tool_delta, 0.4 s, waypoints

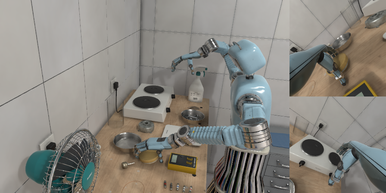R 263 494 1530, 0 100 0, -91 0 42, 108, tips 16 23 126, 25 155 127, 7 155 127, -11 156 122, -28 156 103. L 47 756 972, -5 100 2, 94 5 -33, 100, tips 16 -32 128, 25 -148 127, 6 -149 127, -11 -145 122, -28 -143 106. Camera 777, 1 41 91, 100 -3 0

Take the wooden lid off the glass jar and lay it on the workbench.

R500500500 L500500500500500500505t500502499i500496500m500496500r500496500l500497500
